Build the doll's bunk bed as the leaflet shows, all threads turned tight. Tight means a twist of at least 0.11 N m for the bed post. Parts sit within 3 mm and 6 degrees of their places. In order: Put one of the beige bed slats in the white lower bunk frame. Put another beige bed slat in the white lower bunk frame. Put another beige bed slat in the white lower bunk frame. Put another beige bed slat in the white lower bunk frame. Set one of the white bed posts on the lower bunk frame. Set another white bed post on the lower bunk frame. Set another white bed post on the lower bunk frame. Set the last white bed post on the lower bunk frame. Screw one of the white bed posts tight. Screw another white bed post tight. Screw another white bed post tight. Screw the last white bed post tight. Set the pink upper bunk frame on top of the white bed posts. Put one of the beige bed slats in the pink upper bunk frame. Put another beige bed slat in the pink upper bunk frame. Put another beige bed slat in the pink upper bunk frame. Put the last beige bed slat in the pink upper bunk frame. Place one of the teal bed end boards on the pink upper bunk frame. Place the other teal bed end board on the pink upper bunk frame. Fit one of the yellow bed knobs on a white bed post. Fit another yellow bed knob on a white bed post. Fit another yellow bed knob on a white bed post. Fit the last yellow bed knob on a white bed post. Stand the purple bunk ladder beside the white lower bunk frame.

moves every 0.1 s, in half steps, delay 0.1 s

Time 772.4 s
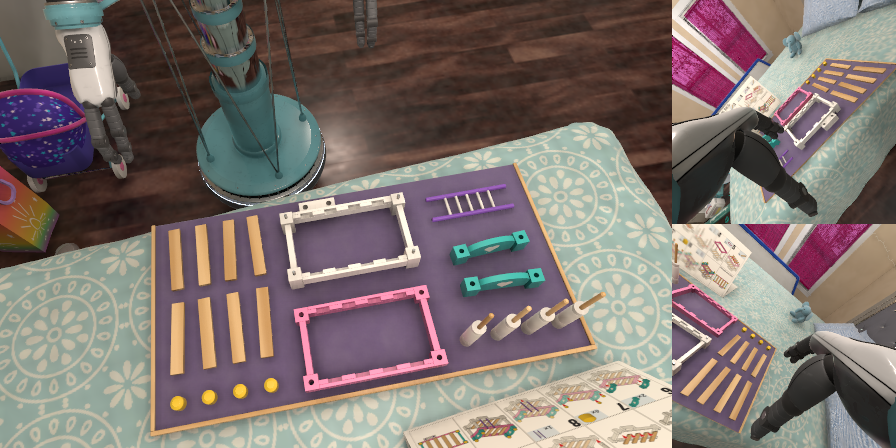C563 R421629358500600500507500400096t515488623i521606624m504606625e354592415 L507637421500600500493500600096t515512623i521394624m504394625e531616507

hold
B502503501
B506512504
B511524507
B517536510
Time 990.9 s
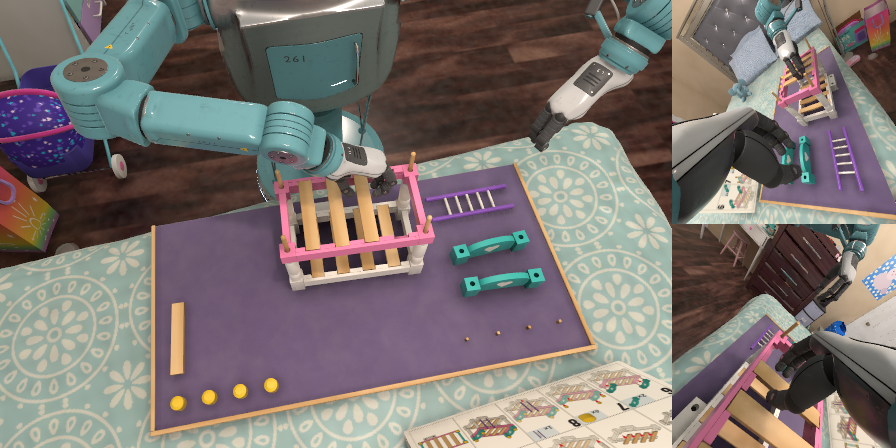C563 R507668353503600499599498515031t515524624i524570625m507571625e412618363 L584654369500600500576500565025t516473624i524433625m506433626e616630449

R439434467e456484512
R412458451e439500513
R396484444e432512515
R387498440502500502500e432520517
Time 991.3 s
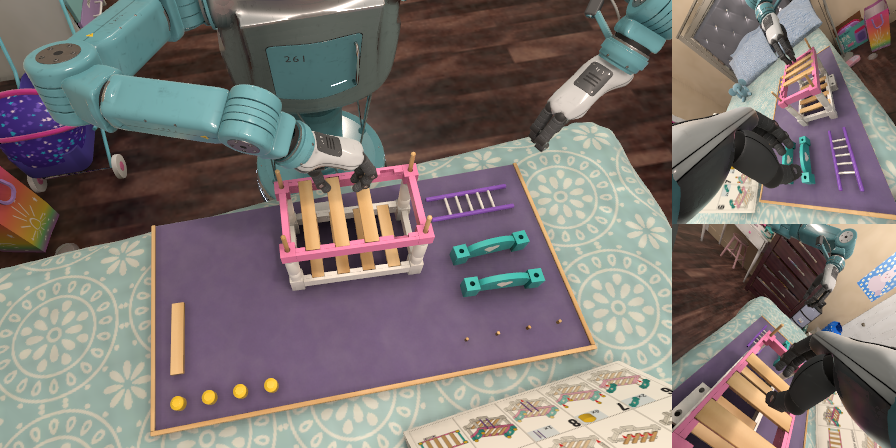C563 R492657345503600498599497515033t515523624i524571625m507571625e399617366 L584654369500600500576500565025t516473624i524433625m506433626e616630449

R382500437e440520517
R380500435500500502500e445516521
R378502435
R378502433501500504500
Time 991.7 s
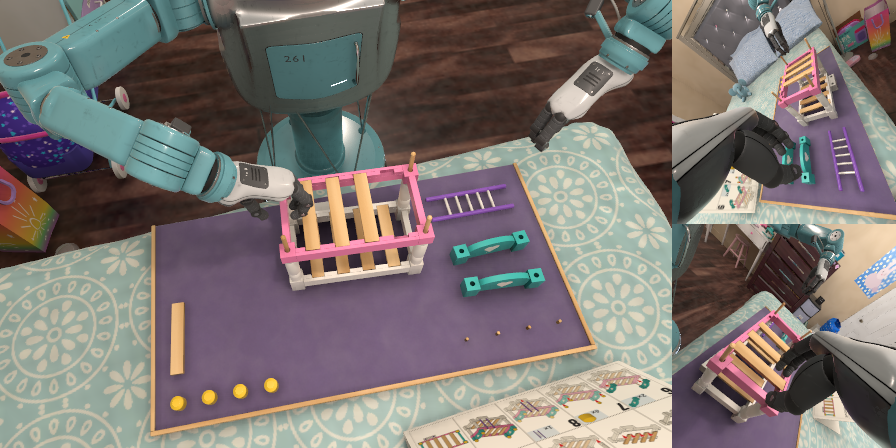C563 R467657332503600499599498515034t515523624i524571625m507571625e387622371 L584654369500600500576500565025t516473624i524433625m506433626e616629449

R380500433
R380500435e489502506
R380502435
R382512437501500504500
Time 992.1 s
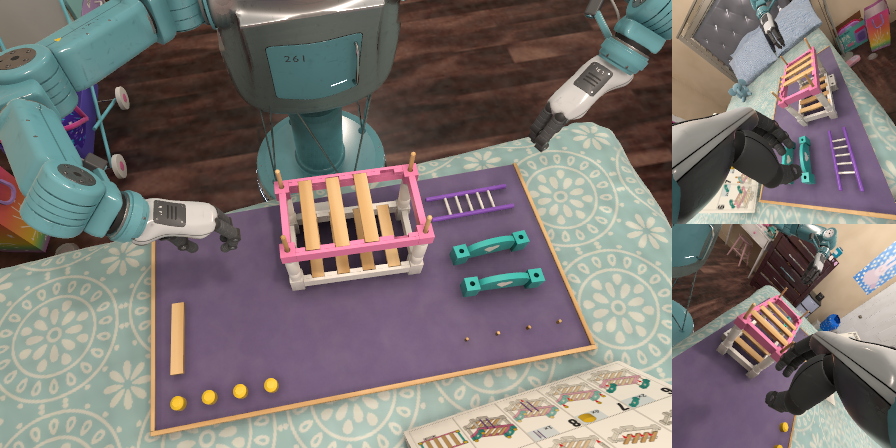C563 R440657318502600500599498515034t515523624i524571625m507571625e384623372 L584654369500600500576500565025t516473624i524433625m506433626e616629449

R391532439
R416568453
R445600468
R474620482e503548495
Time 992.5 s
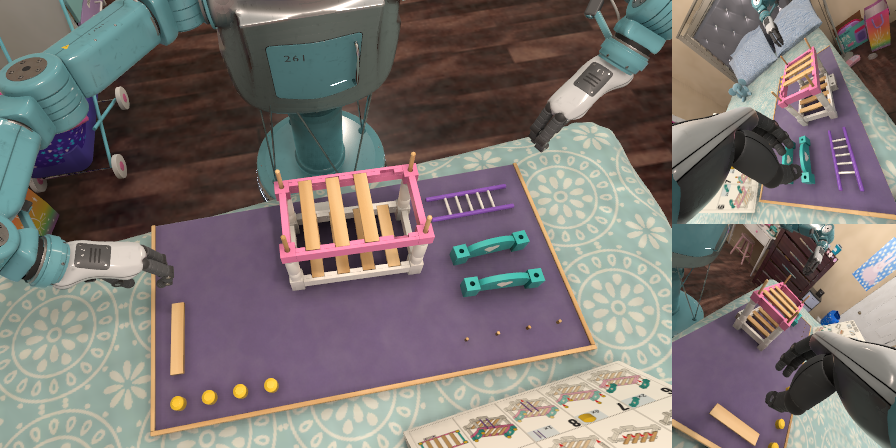C563 R419667308501600500599499515034t515523624i524571625m507571625e389630368 L584654369500600500576500565025t516473624i524433625m506433626e616629449

R493626493e496550499
R498626498
R500620500
R502596500
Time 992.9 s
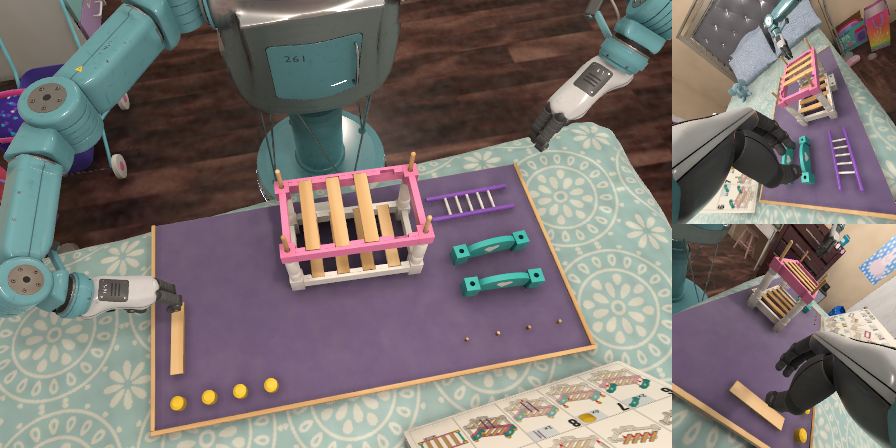C563 R417694306500600500599500515034t515523624i524571625m507571625e390642368 L584654369500600500576500565025t516473624i524433625m506433626e616629449

R500566500
R500532500
hold
hold
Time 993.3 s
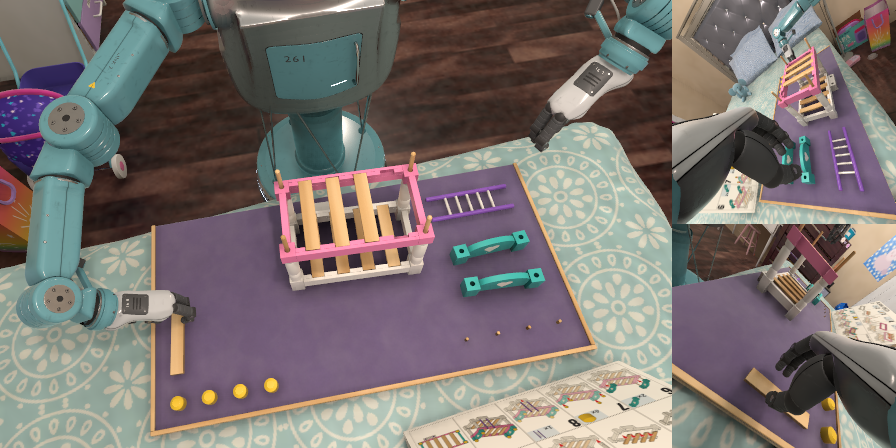C563 R417706306500600500599500515034t515523624i524571625m507571625e391646368 L584654369500600500576500565025t516473624i524433625m506433626e616629449

R500500500
R500504500
R500516500
R500528500t500503500i500498500m500497500
R500534500t500505500i500496500m500495500
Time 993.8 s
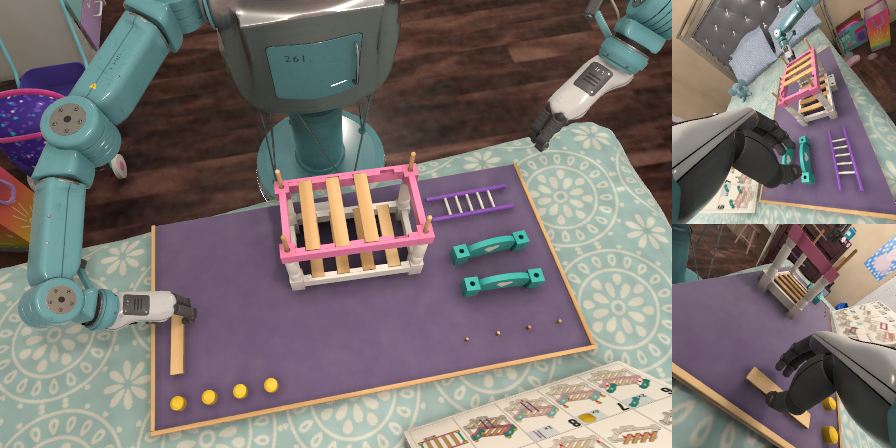C563 R417708306500600500599500515033t515523624i524571625m507571625e392648367 L584654369500600500576500565025t516473624i524433625m506433626e616629449

R502532498m500495500
R500520500t500504500i500496500m500495500
R500508500t500503500i500496500m500496500
Ri500499500m500498499
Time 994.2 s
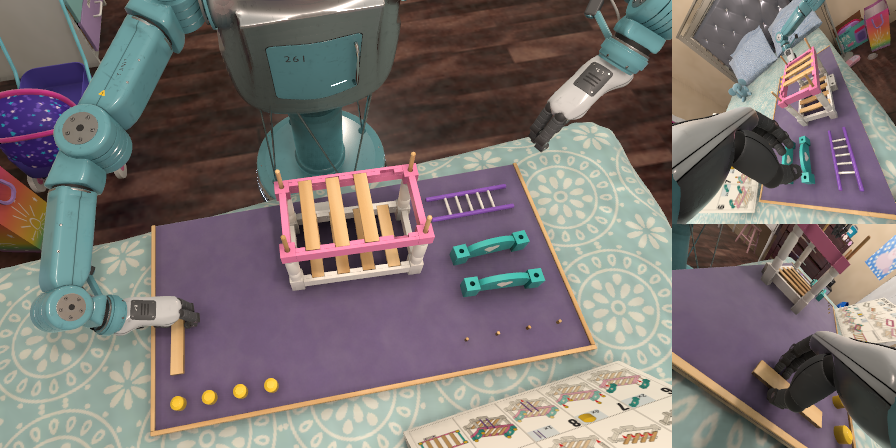C563 R417713306500600500599500515023t515527624i524566625m507566626e395650367 L584654369500600500576500565025t516473624i524433625m506433626e616629449

R500502500t501507498i499498499m500496498
Rt501511497i499496499m499495498
hold
hold
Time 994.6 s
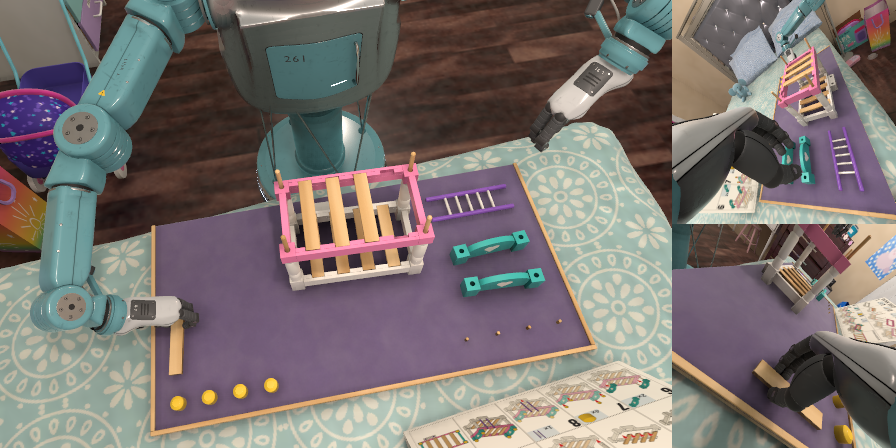C563 R417713306500600500599500515020t515530624i523565625m506564625e395650367 L584654369500600500576500565025t516473624i524433625m506433626e616629449

Ri500495499m500495498
Rt500510498
hold
hold
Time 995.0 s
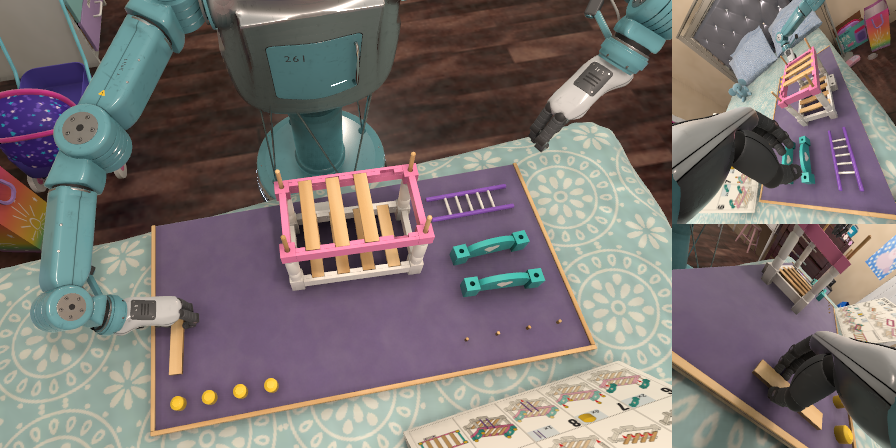C563 R417713306500600500599500515020t515530624i524564625m506564625e395650367 L584654369500600500576500565025t516473624i524433625m506433626e616629449

R500500500
R500498500
R500492500
R500484500
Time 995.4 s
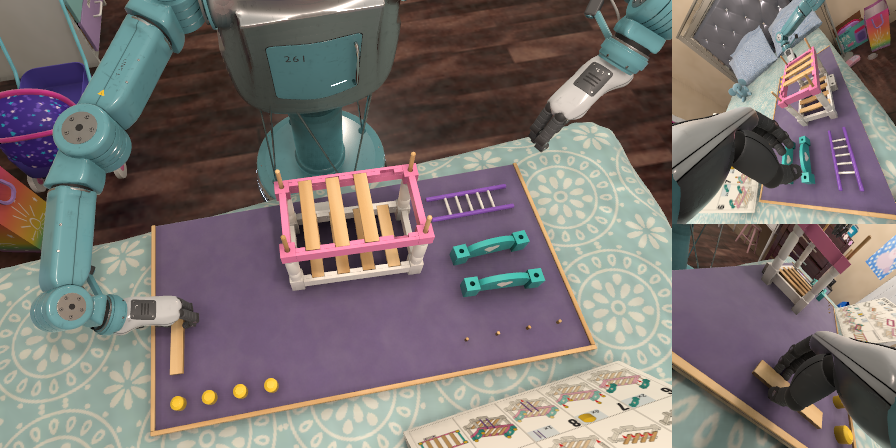C563 R417713306500600500599500515020t515530624i524564625m506564625e394650367 L584654369500600500576500565025t516473624i524433625m506433626e616630449

R500468500
R500446500e478466504
R500414500e474450505
R500388500e479444506
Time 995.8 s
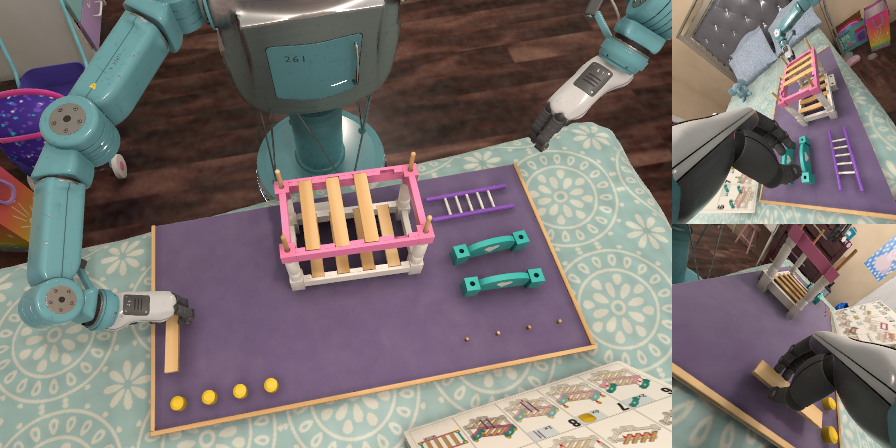C563 R417701306500600500599500515020t515530624i524564625m506564625e390643368 L584654369500600500576500565025t516473624i524433625m506433626e616630449

R500374500e489442504
R500368500e500440502
R502368502e510438498
R509370504
